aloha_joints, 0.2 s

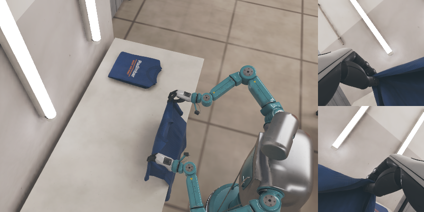R joints 112 54 -117 107 -2 -48 115, 668 -261 272, 70 10 -70, 71 -10 70, 0, tips 14 38 125, 21 49 125, 4 47 125. L joints 81 38 -78 106 -2 -66 89, 666 139 272, 71 -10 -70, -71 -10 -70, 0, tips 15 -39 125, 22 -50 126, 4 -47 124. Torso joints 286. Base. Camera 496 769 1726, 13 -55 -83, -96 -28 4
[1.411, 0.666, -1.354, 1.853, -0.027, -1.156, 1.552, 0.00, 0.015, -0.039, 0.125, 0.022, -0.050, 0.126, 0.004, -0.047, 0.124, 1.952, 0.951, -2.050, 1.867, -0.034, -0.846, 2.001, 0.00, 0.014, 0.038, 0.125, 0.021, 0.049, 0.125, 0.004, 0.047, 0.125, 0.286, 0.000, 0.000, 0.000]

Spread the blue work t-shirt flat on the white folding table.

[1.469, 0.677, -1.337, 1.894, 0.027, -1.193, 1.519, 0.00, 0.020, -0.080, 0.103, 0.017, -0.022, 0.111, 0.005, -0.037, 0.118, 2.032, 0.973, -2.052, 1.909, 0.033, -0.852, 1.951, 0.00, 0.020, 0.078, 0.102, 0.018, 0.022, 0.110, 0.006, 0.034, 0.118, 0.265, 0.000, 0.000, 0.000]
